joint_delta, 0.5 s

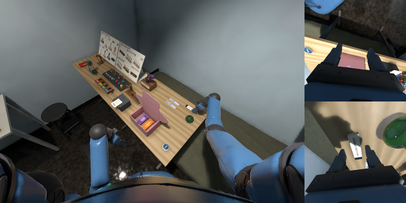R joints 25 36 47 19 -76 -71, 640 -395 44, 25 23 -94, -68 74 0, 54. L joints 7 -15 132 11 -106 -43, 363 208 133, 20 -17 -97, 64 77 0, 70. Torso joints 736. Base. Head -2 52. Camera 105 -2 854, 61 -2 -79, -3 -100 0

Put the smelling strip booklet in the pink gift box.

R499520409507568478500 B500500500
